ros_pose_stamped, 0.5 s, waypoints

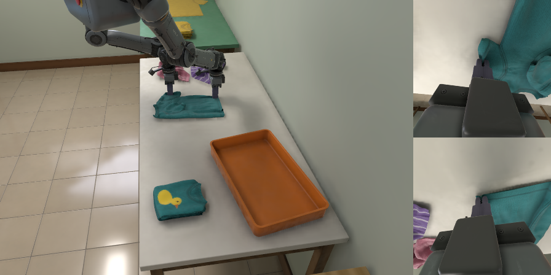R 502 -26 16, 0 0 -100, -49 -87 0, 3. L 327 137 18, 0 0 -100, -50 -87 0, 4. Base. Camera -423 -1184 933, 47 62 -63, 80 -60 0
right_pose: {position: {x: 0.5015, y: -0.0256, z: 0.0161}, orientation: {x: -0.967, y: 0.255, z: -0.001, w: 0.002}}
right_gripper: {position: 0.0026}
left_pose: {position: {x: 0.3271, y: 0.1371, z: 0.0183}, orientation: {x: -0.966, y: 0.257, z: 0.001, w: 0.000}}
left_gripper: {position: 0.0038}
base: {forward: 0.0000, left: 0.0000, turn_left: 0.000}

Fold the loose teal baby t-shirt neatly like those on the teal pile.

right_pose: {position: {x: 0.4998, y: -0.0280, z: 0.0267}, orientation: {x: -0.967, y: 0.255, z: -0.005, w: 0.012}}
right_gripper: {position: 0.0000}
left_pose: {position: {x: 0.3257, y: 0.1351, z: 0.0375}, orientation: {x: -0.966, y: 0.258, z: 0.000, w: 0.000}}
left_gripper: {position: 0.0000}
base: {forward: 0.0001, left: -0.0001, turn_left: 0.000}
